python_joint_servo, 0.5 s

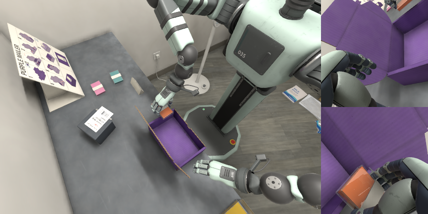R joints 111 21 56 125 60 37 3, 454 -83 902, 4 0 -100, 99 11 4, 53, tips 13 7 105, 18 73 106, 3 73 106, -11 73 102. L joints 138 51 6 117 -9 -10 -88, 464 219 934, 12 -17 -98, -57 80 -20, 75, tips 12 5 104, 18 -83 105, 3 -83 105, -11 -83 102. Torso joints 744. Base. Camera 651 198 1510, -27 -43 -86, -85 53 0
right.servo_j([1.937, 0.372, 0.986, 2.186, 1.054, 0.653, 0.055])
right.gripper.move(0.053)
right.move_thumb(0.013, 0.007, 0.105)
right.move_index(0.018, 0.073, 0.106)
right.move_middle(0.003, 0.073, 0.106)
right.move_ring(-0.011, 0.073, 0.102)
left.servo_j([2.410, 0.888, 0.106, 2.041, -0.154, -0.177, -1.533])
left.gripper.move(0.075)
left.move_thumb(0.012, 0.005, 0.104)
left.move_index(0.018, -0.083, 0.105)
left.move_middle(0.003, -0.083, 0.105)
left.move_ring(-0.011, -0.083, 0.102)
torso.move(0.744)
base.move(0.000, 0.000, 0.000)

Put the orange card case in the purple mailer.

right.servo_j([1.868, -0.015, 1.074, 1.922, 1.159, 0.556, 0.251])
right.gripper.move(0.039)
right.move_thumb(0.013, 0.021, 0.104)
right.move_index(0.018, 0.066, 0.105)
right.move_middle(0.003, 0.068, 0.105)
right.move_ring(-0.010, 0.071, 0.102)
left.servo_j([2.409, 0.887, 0.107, 2.042, -0.154, -0.177, -1.532])
left.move_thumb(0.013, 0.005, 0.104)
left.move_ring(-0.011, -0.082, 0.102)
